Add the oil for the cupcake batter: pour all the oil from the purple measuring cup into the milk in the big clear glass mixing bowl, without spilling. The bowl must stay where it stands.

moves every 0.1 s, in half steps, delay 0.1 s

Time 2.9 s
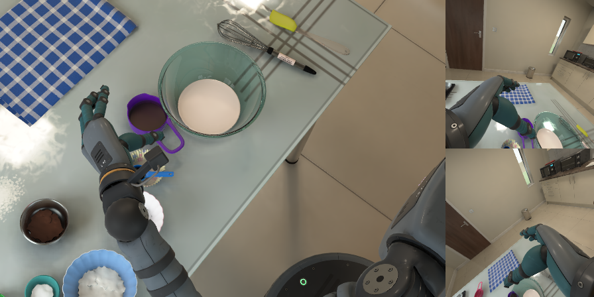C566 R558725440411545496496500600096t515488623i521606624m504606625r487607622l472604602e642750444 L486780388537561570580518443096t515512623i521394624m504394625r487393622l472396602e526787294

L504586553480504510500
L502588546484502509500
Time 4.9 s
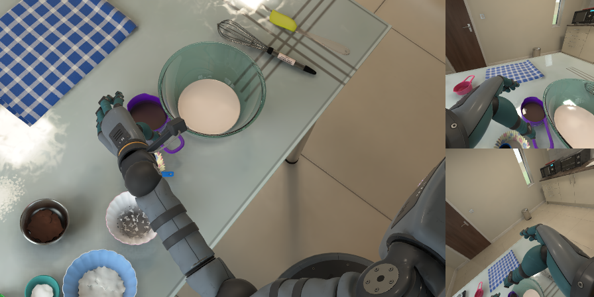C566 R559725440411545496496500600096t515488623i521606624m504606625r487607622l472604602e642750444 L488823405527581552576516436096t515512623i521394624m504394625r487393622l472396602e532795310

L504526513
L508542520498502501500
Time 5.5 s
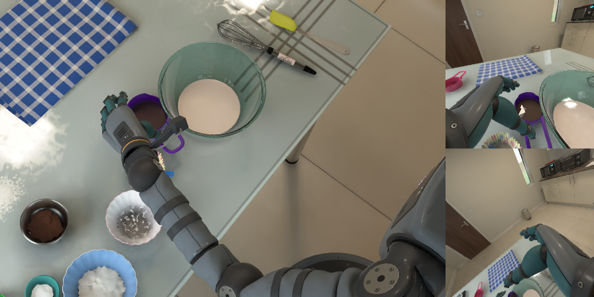C566 R559725440411545496496500600096t515488623i521606624m504606625r487607622l472604602e642750444 L490836412528581551575515435096t515512623i521394624m504394625r487393622l472396602e535797319

L511528515
L507518510
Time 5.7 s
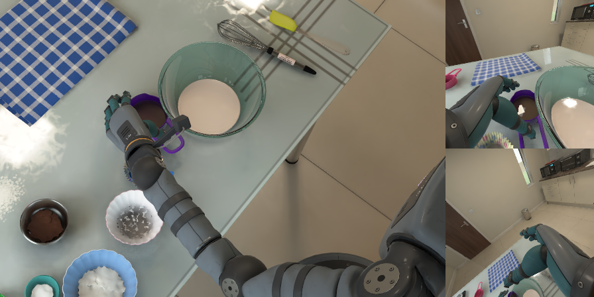C566 R559725440411545496496500600096t515488623i521606624m504606625r487607622l472604602e642750444 L491840414528581551575515435096t515512623i521394624m504394625r487393622l472396602e536797322

L506510505
hold
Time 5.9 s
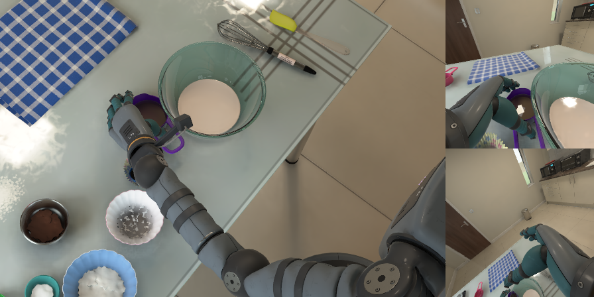C566 R559725440411545496496500600096t515488623i521606624m504606625r487607622l472604602e642750444 L492842416528581551575515435096t515512623i521394624m504394625r487393622l472396602e537797323

hold
L503498497
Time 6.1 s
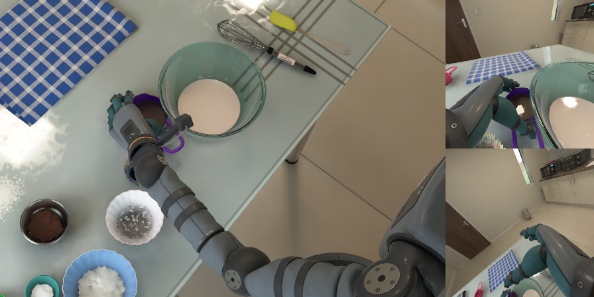C566 R559725440411545496496500600096t515488623i521606624m504606625r487607622l472604602e642750444 L492842416527581551575515436096t515512623i521394624m504394625r487393622l472396602e537797323

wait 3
Lt500496501i500505501m500505500r500505500l500503502
hold
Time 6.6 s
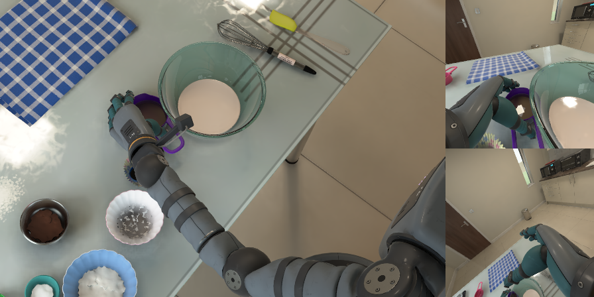C566 R559725440411545496496500600096t515488623i521606624m504606625r487607622l472604602e642750444 L492842416527581551575515436096t515511623i521396625m504395625r487394622l472396603e537797323

Li500505501m500505500r500505500l500503502
Lt500493500i500506500m500505500r500505500l500504502
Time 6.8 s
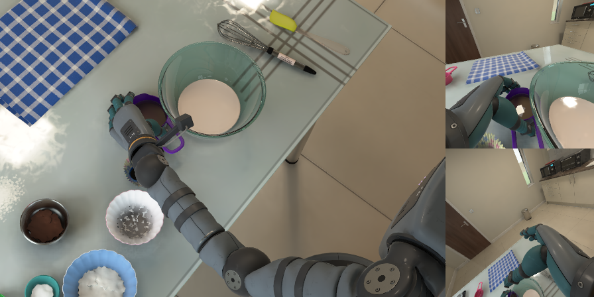C566 R559725440411545496496500600096t515488623i521606624m504606625r487607622l472604602e642750444 L492842416527581551575515436094t515508624i521399625m504399625r488398622l472399604e537797323

Lt500494500m500505500r500505500
Lt500495500i500505500m500505500r500505500l500503501
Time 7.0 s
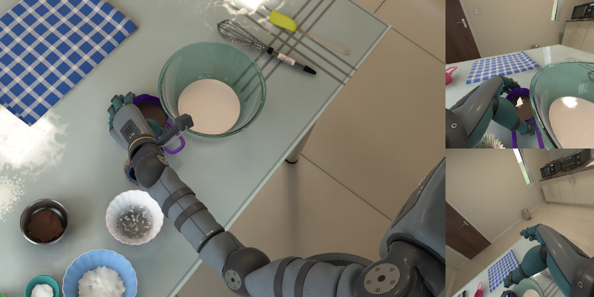C566 R559725440411545496496500600096t515488623i521606624m504606625r487607622l472604602e642750444 L492842416527581551575515436086t515504624i521403625m504402625r488402622l472401605e537797323

Lt499500500i500499500m500505500r500505500
Lm500505500r500505500
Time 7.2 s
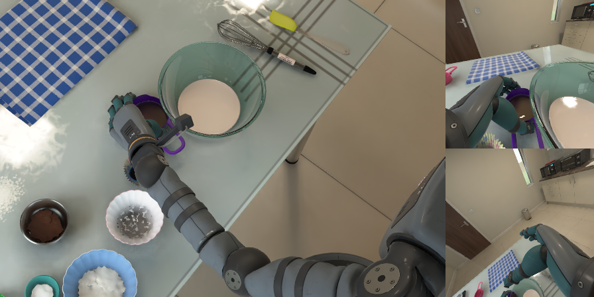C566 R559725440411545496496500600096t515488623i521606624m504606625r487607622l472604602e642750444 L492843416528581551575515436085t515504624i521403625m504405625r488405622l472403606e537797323

Lm500505500r500505500l500504502
Lm500505500r500505500l501509504
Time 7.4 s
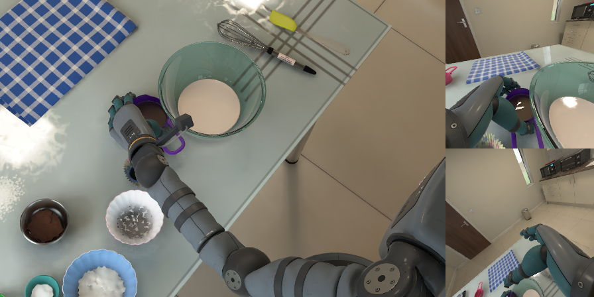C566 R559725440411545496496500600096t515488623i521606624m504606625r487607622l472604602e642750444 L492842416528581551575515436085t515505624i521402625m504407625r488407622l472403606e537797323

Lm500505500r500505500l501514503
Lt501497500i500501500m500501500r500502500l501507502
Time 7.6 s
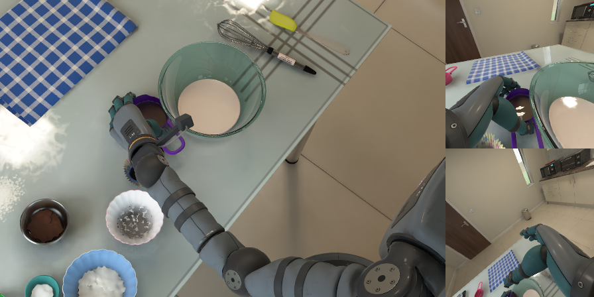C566 R559725440411545496496500600096t515488623i521606624m504606625r487607622l472604602e642750444 L492842416527581551575515436084t515505624i521402625m504410625r488411622l473412609e537797323

Lt501488502i500505501m500501500l500498499
Lt501480502i500510502m500503500
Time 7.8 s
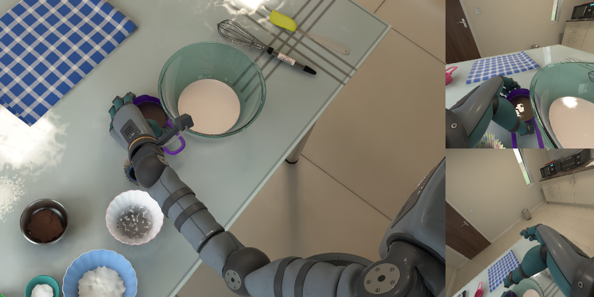C566 R559725440411545496496500600096t515488623i521606624m504606625r487607622l472604602e642750444 L492842416527581551575515436082t515503624i521403625m504409625r488412622l473413609e537797323

Lt500476501i500512501m500507499
hold
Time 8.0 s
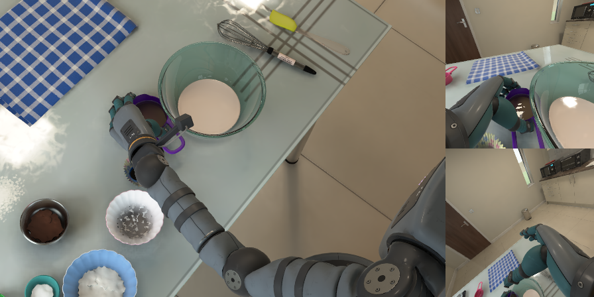C566 R559725440411545496496500600096t515488623i521606624m504606625r487607622l472604602e642750444 L492842416528581551575515436080t515501625i521403626m504409625r488412622l473410608e537797323

L499494496i499513501m500508499
L494486495
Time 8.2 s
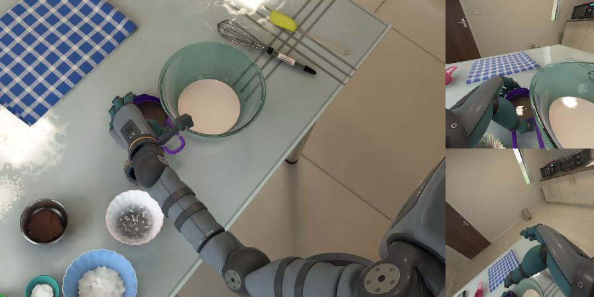C566 R559725440411545496496500600096t515488623i521606624m504606625r487607622l472604602e642750444 L492842416528581551575515435079t515501625i521404625m504409625r488412622l473410608e537797323

L487472493
L482458489
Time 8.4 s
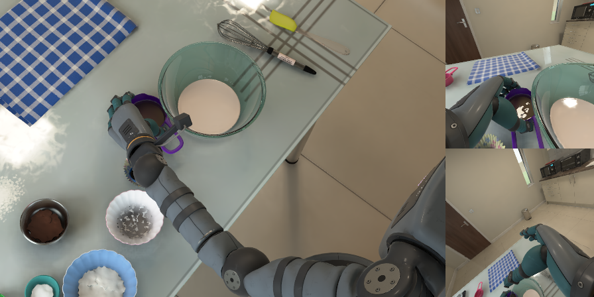C566 R559725440411545496496500600096t515488623i521606624m504606625r487607622l472604602e642750444 L490840415528581551575515436079t514501625i521404625m504409625r488412622l473410608e536796323

L475446487500506500500
L469436487500514500500
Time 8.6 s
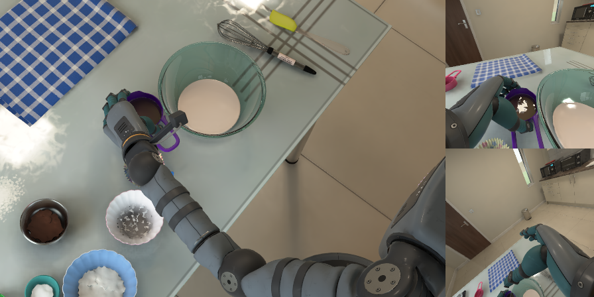C566 R559725440411545496496500600096t515488623i521606624m504606625r487607622l472604602e642750444 L487834414528581551574515434079t514501625i521404625m504409625r488411622l473410608e534794322

L471428488500520500500
L481422491500522500500
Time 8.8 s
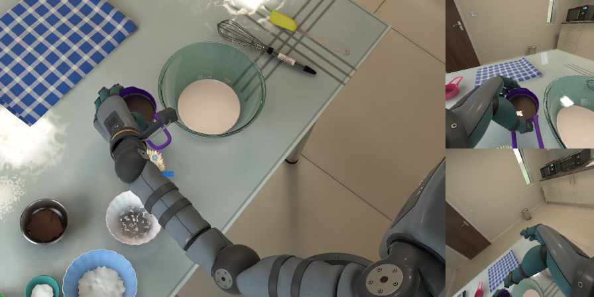C566 R559725440411545496496500600096t515488623i521606624m504606625r487607622l472604602e642750444 L485829413531581549570515431079t514501625i521404625m504409625r488411622l473410608e532791323

L490424495500522500500
L497430497500520500500
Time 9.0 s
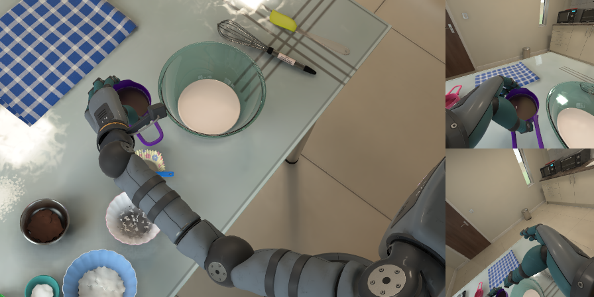C566 R558725440411545496496500600096t515488623i521606624m504606625r487607622l472604602e642750444 L482819413536581546563515423079t514501625i521404625m504409625r488411622l473410608e528783326

L504442499500516500500
L506460498500510500500t501477500m500507500l500500501
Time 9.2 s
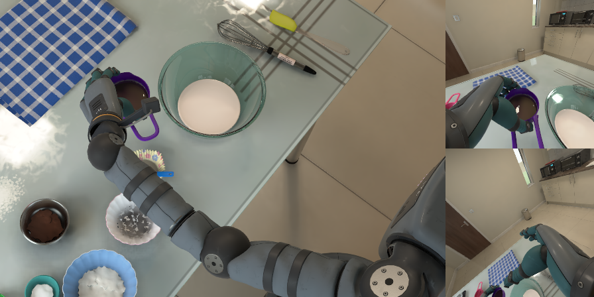C566 R559725440411545496496500600096t515488623i521606624m504606625r487607622l472604602e642750444 L483812413539581543557515420079t514501625i521404625m504409625r488411622l473410608e526778328

L503478497500506500500
L503490497
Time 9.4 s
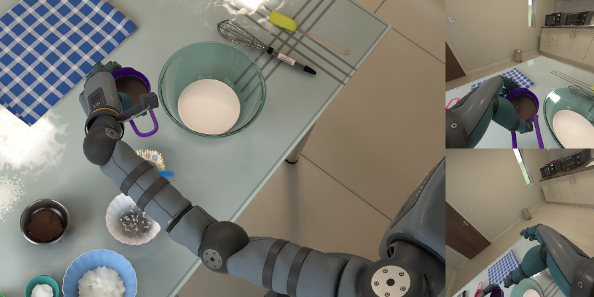C566 R559725440411545496496500600096t515488623i521606624m504606625r487607622l472604602e642750444 L483810413540581542555515418079t514500625i521403625m504409625r488411622l472409609e525777328

hold
hold
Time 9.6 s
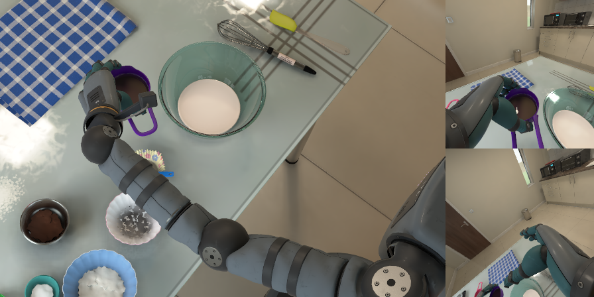C566 R559725440411545496496500600096t515488623i521606624m504606625r487607622l472604602e642750444 L483809413540581542555515418079t514500625i521403625m503409625r488411622l473410609e525776329

hold
L503498495
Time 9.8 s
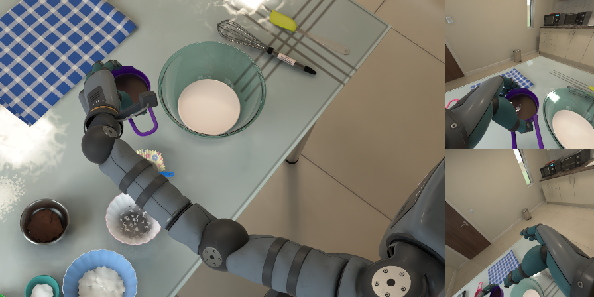C566 R559725440411545496496500600096t515488623i521606624m504606625r487607622l472604602e642750444 L483809413540581542555515418079t514500625i521403625m503409625r488411622l473410609e525776329

hold
L505498494
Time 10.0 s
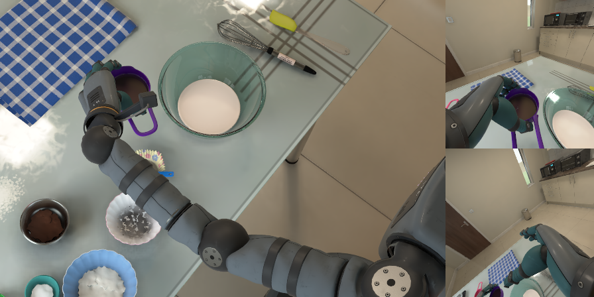C566 R559725440411545496496500600096t515488623i521606624m504606625r487607622l472604602e642750444 L483809413540581542555515418079t514500625i521403625m503409625r488411622l473410609e525776328

hold
hold
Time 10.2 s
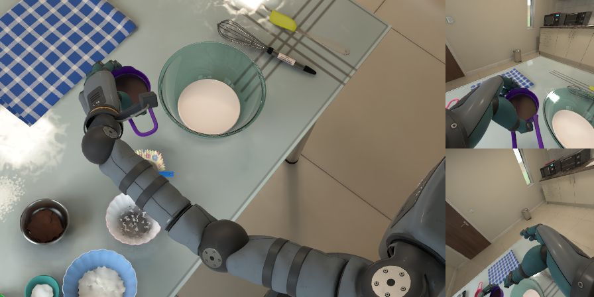C566 R559725440411545496496500600096t515488623i521606624m504606625r487607622l472604602e642750444 L483809413540581542555515418079t514500625i521403625m503409625r488411622l473410609e525777328

hold
hold
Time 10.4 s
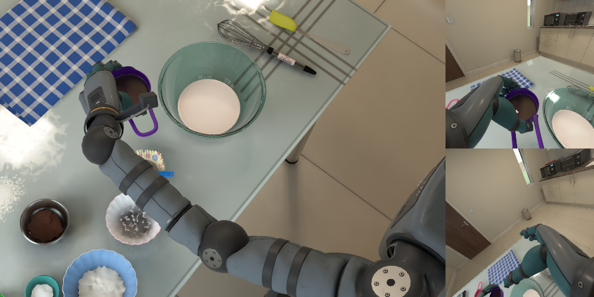C566 R559725440411545496496500600096t515488623i521606624m504606625r487607622l472604602e642750444 L483809413540581542555515418079t514500625i521403625m503409625r488411622l473410609e525777328

hold
hold
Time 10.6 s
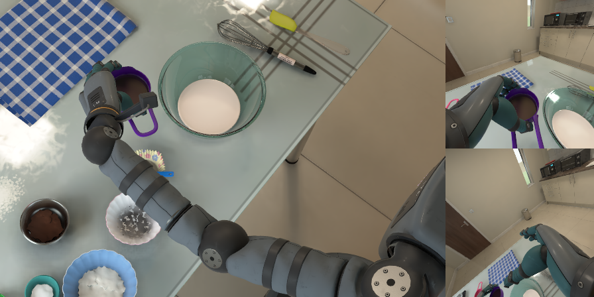C566 R559725440411545496496500600096t515488623i521606624m504606625r487607622l472604602e642750444 L483809413540581542555515418079t514500625i521403625m503409625r488411622l473410609e525777328

hold
hold
